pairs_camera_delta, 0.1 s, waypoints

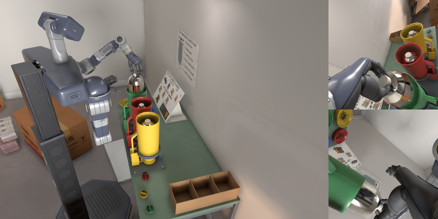R -313 -165 1547, 94 -16 29, -33 -55 77, 96, tips 16 -26 115, 21 120 115, 4 120 116, -12 120 113, -28 116 94. L -195 -246 1538, 2 84 54, -83 -28 47, 25, tips 15 -27 124, 24 -66 125, 5 -67 125, -10 -43 56, -22 -42 51. Base. Camera 1779, 2 -82 -57

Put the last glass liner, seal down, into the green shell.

R: position x=+0 y=-1 z=-1 thumb thumb_x=+0 thumb_y=+0 thumb_z=+0 index index_x=+0 index_y=+0 index_z=+0 middle middle_x=+0 middle_y=+0 middle_z=+0 ring ring_x=+0 ring_y=+0 ring_z=+0 little little_x=+0 little_y=+1 little_z=-1 | L: position x=+0 y=+50 z=+34 rotation rx=+0.5 ry=+0.2 rz=-0.2 grip=-14 thumb thumb_x=+4 thumb_y=-42 thumb_z=-20 index index_x=-3 index_y=+23 index_z=-9 middle middle_x=+0 middle_y=+23 middle_z=-10 ring ring_x=+0 ring_y=+0 ring_z=+0 little little_x=+1 little_y=+0 little_z=+1 | base forward=+0 left=+0 turn_left=+0.0
